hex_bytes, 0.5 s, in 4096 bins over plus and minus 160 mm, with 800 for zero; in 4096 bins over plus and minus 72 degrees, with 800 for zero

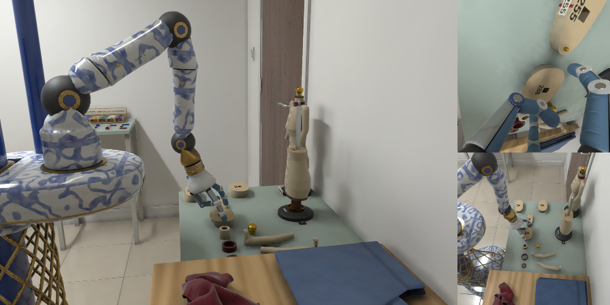R -54 496 1103, 36 93 -1, 93 -36 -3, 94, tips 0 27 98, 60 34 146, -60 34 147. Base. Camera 533, 0 26 97, 100 2 0

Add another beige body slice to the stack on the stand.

7F97CE88980080080056780080880D800800800800800800800800800
